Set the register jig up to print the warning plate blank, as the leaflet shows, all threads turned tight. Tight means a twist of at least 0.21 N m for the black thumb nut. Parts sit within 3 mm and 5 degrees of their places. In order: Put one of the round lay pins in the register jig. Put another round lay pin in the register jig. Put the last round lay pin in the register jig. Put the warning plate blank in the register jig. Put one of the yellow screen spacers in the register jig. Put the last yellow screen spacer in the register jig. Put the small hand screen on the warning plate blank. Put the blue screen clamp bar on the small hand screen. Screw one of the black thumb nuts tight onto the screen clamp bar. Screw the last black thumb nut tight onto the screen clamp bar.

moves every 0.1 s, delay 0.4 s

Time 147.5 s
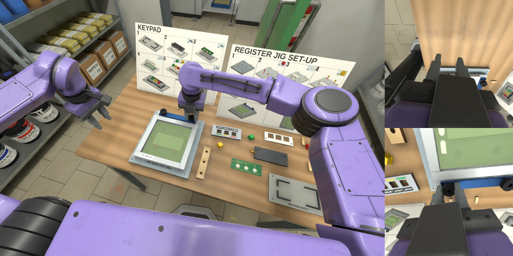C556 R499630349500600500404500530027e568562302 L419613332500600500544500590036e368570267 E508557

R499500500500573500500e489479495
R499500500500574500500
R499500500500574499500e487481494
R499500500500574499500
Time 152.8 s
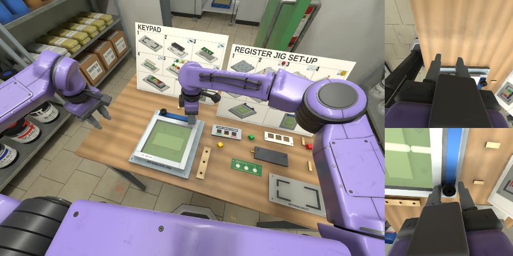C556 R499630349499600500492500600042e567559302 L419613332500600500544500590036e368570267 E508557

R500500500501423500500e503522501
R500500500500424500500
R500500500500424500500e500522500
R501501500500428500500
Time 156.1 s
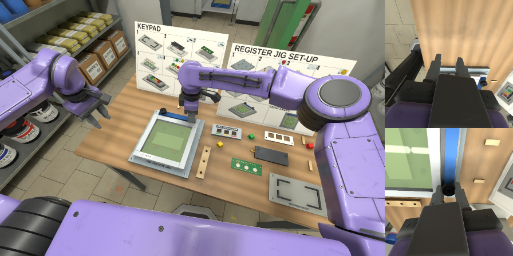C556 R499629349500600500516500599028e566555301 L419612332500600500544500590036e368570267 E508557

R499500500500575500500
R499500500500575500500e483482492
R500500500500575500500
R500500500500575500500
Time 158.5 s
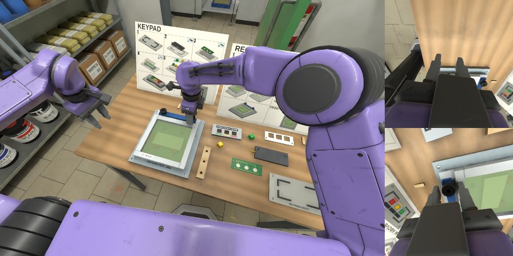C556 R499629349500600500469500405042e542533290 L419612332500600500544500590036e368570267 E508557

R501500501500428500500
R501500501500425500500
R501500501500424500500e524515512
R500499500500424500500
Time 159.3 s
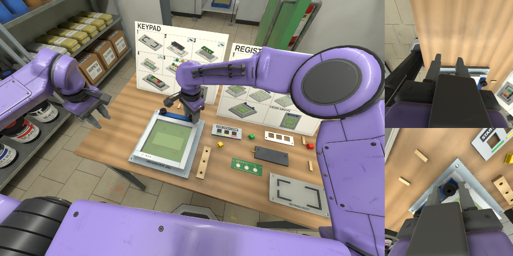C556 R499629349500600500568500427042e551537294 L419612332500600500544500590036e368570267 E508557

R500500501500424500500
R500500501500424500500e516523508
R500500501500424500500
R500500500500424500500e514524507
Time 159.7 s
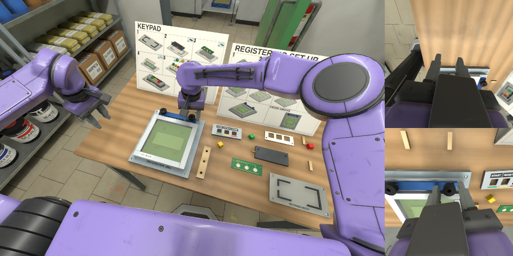C556 R499629349500600500600500500042e558542297 L419612332500600500544500590036e368570267 E508557

R500500500500424500500
R500500500500424500500e511524505
R501500500500424500500
R501500500500424500500e510523503
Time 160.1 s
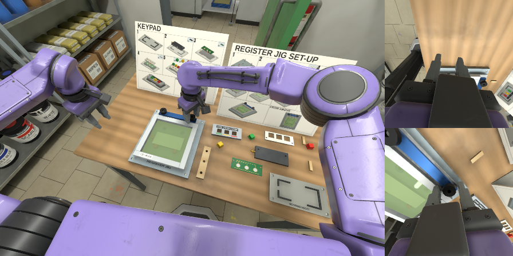C556 R499629349500600500568500573042e563549299 L419612332500600500544500590036e368570267 E508557

R500500500501423500500
R500500500500423500500e506525503
R500500500500424500500
R500500500500424500500
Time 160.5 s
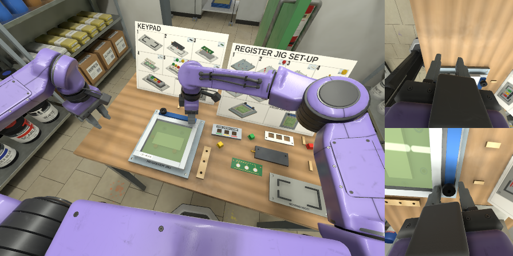C556 R499629349499600500493500600042e566556301 L419612332500600500544500590036e368570267 E508557

R500500500500424500500e503522501
R500500500500424500500
R500500500500424500500e502522501
R501500500500424500500
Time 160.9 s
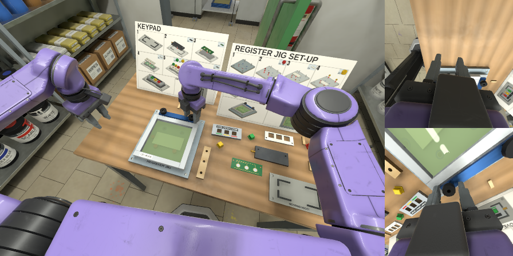C556 R499629349500600500422500562042e568563302 L419612332500600500544500590036e368570267 E508557

R501501500500427500500e500520500
R500500500500446500500
hold
hold
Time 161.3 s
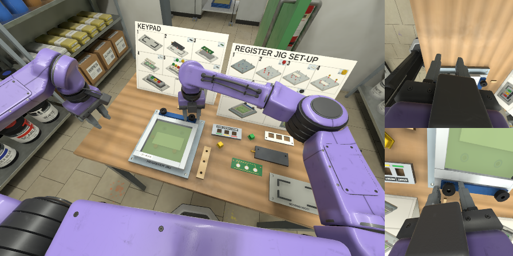C556 R499629349500600499401500485042e569569302 L419611332500600500544500590036e368570267 E508557

R500500500500496500500
hold
hold
hold
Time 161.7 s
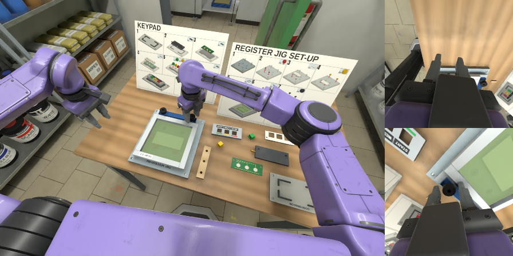C556 R499628349500600499424500435042e569574302 L419611332500600500544500590036e368570267 E508557

R501500500500500500460
R501500500500500500460
R501500500500500500471
hold
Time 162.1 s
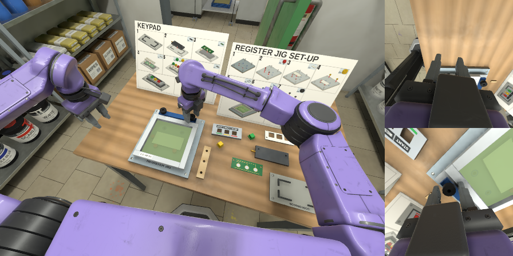C556 R499628349500600499426500433042e569574302 L419611332500600500544500590036e368570267 E508557

R501500500501504500500
R501500500501523500500
R500500500501546500500e501489500
R500500500500564500500
R500500500500572500500e499482500
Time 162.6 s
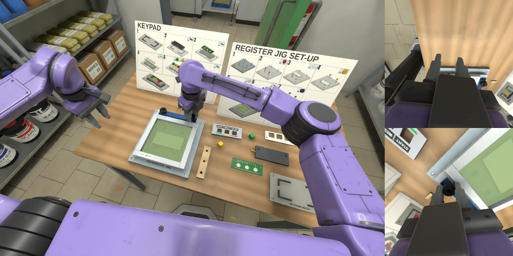C556 R499628349500600499426500433029e569574302 L419611332500600500544500590036e368570267 E508557

R500500499500575500500e499481500
R500500499500576500500
R500500499500577500500e498479499
R500500499500576500500
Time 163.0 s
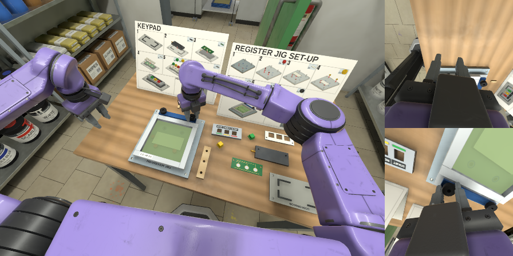C556 R499629349500600500404500473029e569572302 L419611332500600500544500590036e368570267 E508557

R500500499500576500500e497480498
R499500500500576500500
R499500500500577500500e492480498
R499500500500577500500
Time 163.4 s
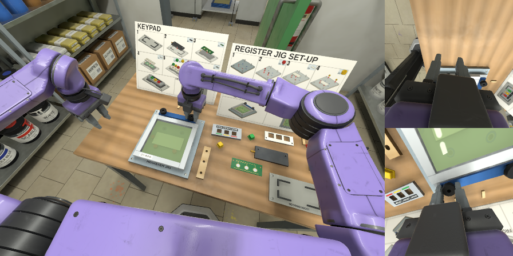C556 R499629349500600500414500552029e569566302 L419612332500600500544500590036e368570267 E508557

R499500500500577500500e492479496
R499500500500576500500
R499500500500576500500e489479495
R499500500500576500500
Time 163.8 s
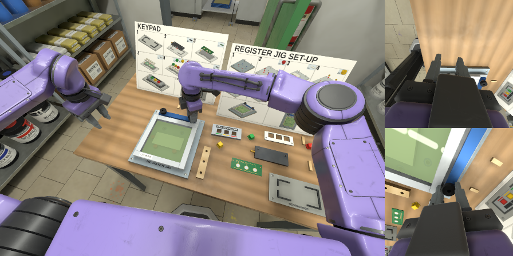C556 R499629349500600500480500598029e567559302 L419612332500600500544500590036e368570267 E508557

R499500500500577500500e486479494
R499500500500577500500
R499500500500577500500e483480493
R499500500500576500500
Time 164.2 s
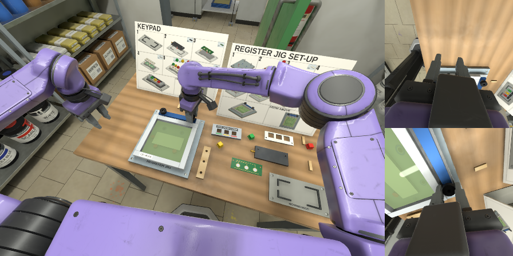C556 R499629349500600500558500582029e564552300 L419612332500600500544500590036e368570267 E508557

R499500500500576500500e481482492
R500500500500576500500
R500500500500576499500
R500500500500577499500e478485490
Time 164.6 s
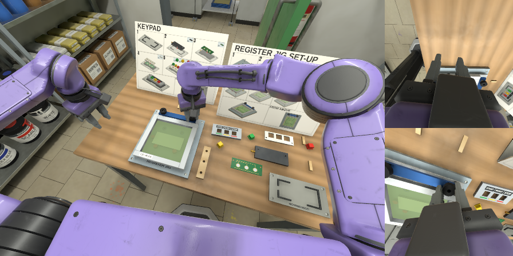C556 R499629349500600500599500513029e560545298 L419611332500600500544500590036e368570267 E508557

R500500500500577499500
R500500500500577499500
R500500500500576499500
R500500500500572499500e477491489
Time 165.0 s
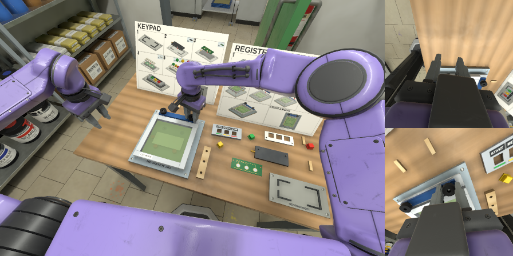C556 R499629349500600500577500436029e554539295 L419612332500600500544500590036e368570267 E508557

R500500499500553499500
R500500499500531500500
hold
hold
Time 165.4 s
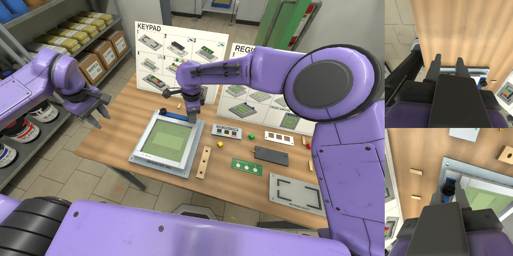C556 R499629349500600500505500400029e547535292 L419612332500600500544500590036e368570267 E508557

hold
hold
R500500499500500500513
hold
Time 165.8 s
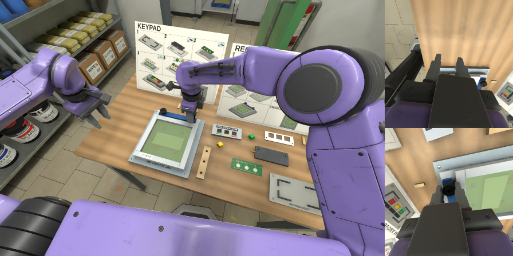C556 R499629349500600500469500405029e543533290 L419612332500600500544500590036e368570267 E508557

hold
R500500500500499500500
R501500500500496500500
R501500500500477500500
R501500500500456500500
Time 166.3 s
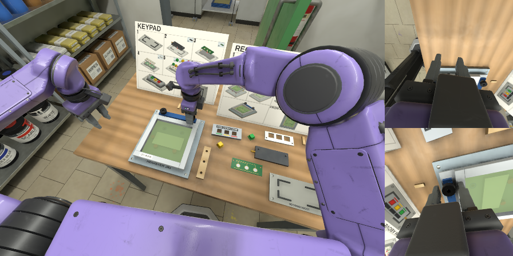C556 R499629349500600500468500405042e543533290 L419612332500600500544500590036e368570267 E508557

R500500500500437500500
R500500500500429500500e523512512
R500500501500426500500
R501500501500426500500
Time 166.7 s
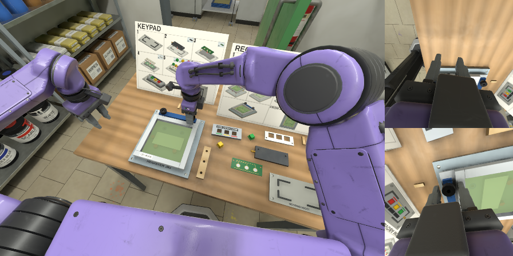C556 R499629349500600500473500404042e543533290 L419612332500600500544500590036e368570267 E508557

R501499501500426500500e523516512
R500499500500426500500
R500500500500425500500
R500500500500425500500e519520510
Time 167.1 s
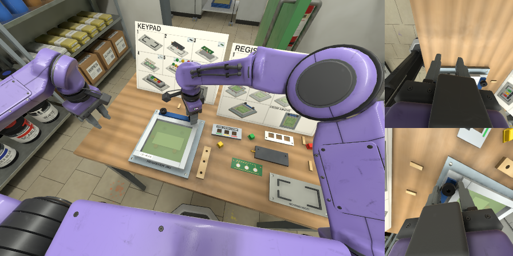C556 R499629349500600500542500409042e549536293 L419612332500600500544500590036e368570267 E508557

R500500500500425500500
R501500501500426500500e518524510
R501500501500426500500
R501500500500426500500
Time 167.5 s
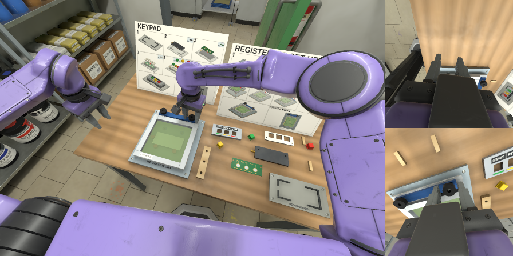C556 R499629349500600500594500467042e556541296 L419612332500600500544500590036e368570267 E508557

R500500500500426500500e512521506
R500500500500425500500
R500500500500425499500e510523505
R500500500500425499500
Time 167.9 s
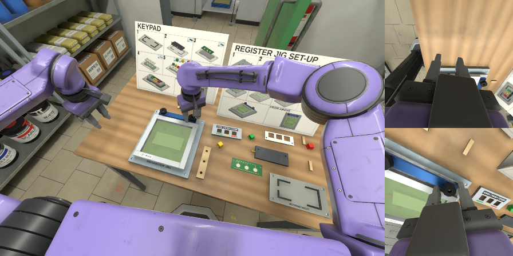C556 R499629349500600500589500545042e562548299 L419612332500600500544500590036e368570267 E508557

R500500500500426500500e509525504
R500500500500426500500
R500500500500426500500
R501500500500425500500e506522502
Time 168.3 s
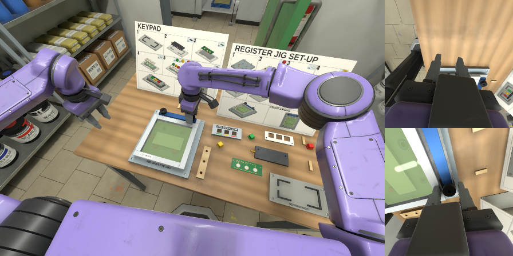C556 R499629349500600500529500596042e565554301 L419612332500600500544500590036e368570267 E508557

R501500500500425500500
R501501500500425500500e505523501
R500500500500426500500
R500501500500429500500e502521501
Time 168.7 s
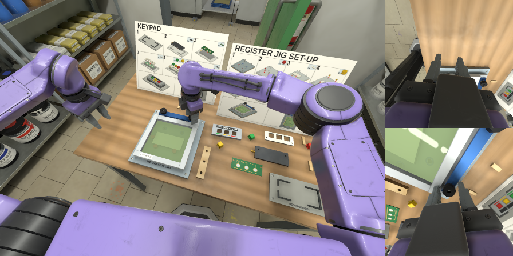C556 R499629349500600500452500588042e568561302 L419612332500600500544500590036e368570267 E508557

R500500500500448500500
R500500500500469500500
hold
hold
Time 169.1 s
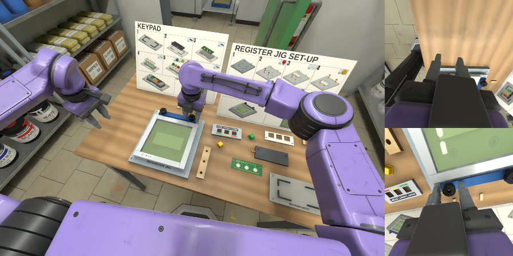C556 R499629349500600500403500526042e569567302 L419611332500600500544500590036e368570267 E508557

hold
hold
R500500500500500500492
hold
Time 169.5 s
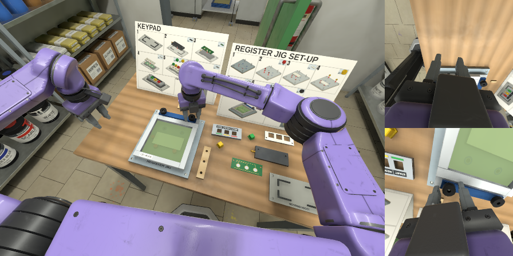C556 R499629349500600500402500480042e569571302 L419612332500600500544500590036e368570267 E508557

R501500500500500500492
hold
R500500499500500500492
hold
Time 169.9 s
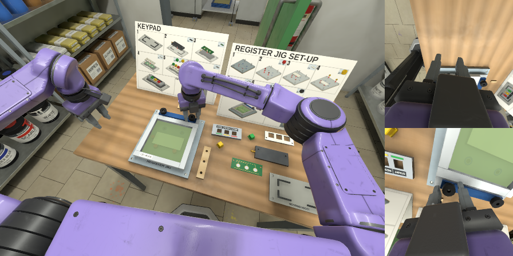C556 R499629349500600500402500479034e569571302 L419612332500600500544500590036e368570267 E508557

R500500499500504500500
R500500499500524500500
R500500499500546500500e499488500
R500500499500565500500
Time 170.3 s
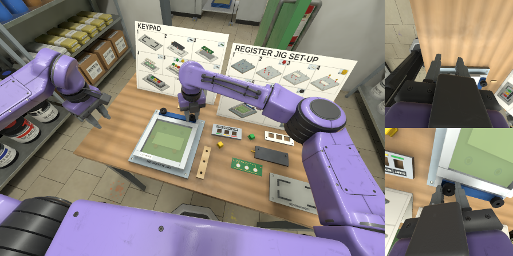C556 R499629349500600500402500479028e569571302 L419612332500600500544500590036e368570267 E508557

R500500499500573500500e499483499
R500500499501576500500
R499500499501577500500e498481498
R499500500501578500500
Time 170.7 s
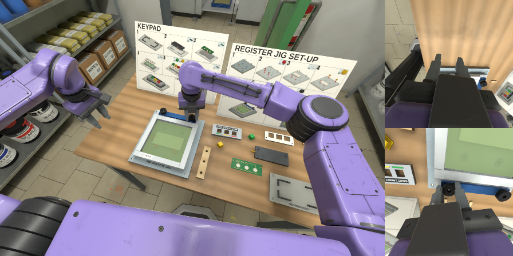C556 R499629349500600500400500506028e569569302 L419612332500600500544500590036e368570267 E508557

R499500500500578501500
R499500500500578501500e493478497
R499500500500577501500
R499500500500577500500e491480496
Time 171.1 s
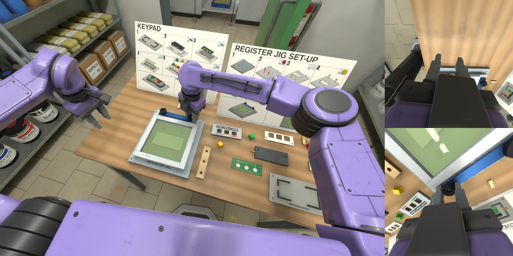C556 R499629349500600500436500577028e568564302 L419612332500600500544500590036e368570267 E508557

R499500500500577500500
R499500500500578500500e488479495
R499500500500578500500
R499500500500578500500e486479493
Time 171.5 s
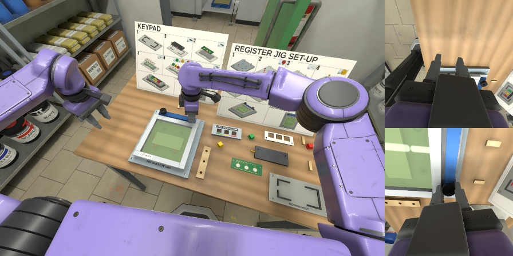C556 R499629349500600500514500599028e566557301 L419612332500600500544500590036e368570267 E508557

R499500500500577500500
R499500500500577500500e483480492
R499500500500577500500
R500500500500578499500e481481491
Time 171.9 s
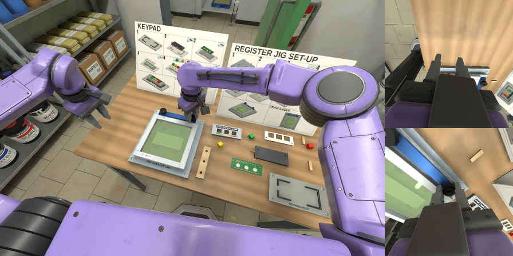C556 R499629349500600500583500556028e563550300 L419612332500600500544500590036e368570267 E508557

R500500500500578499500
R500500500500578499500
R500500500500574499500e478485489
R500500500501556499500
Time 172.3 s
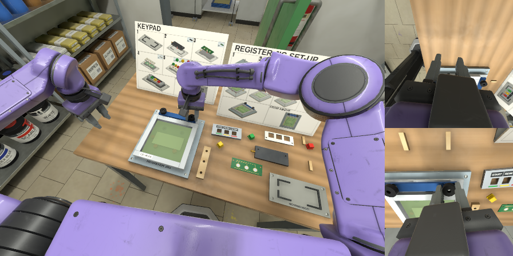C556 R499629349500600500597500477028e558543297 L419611332500600500544500590036e368570267 E508557

hold
hold
R501500500500505500500
hold
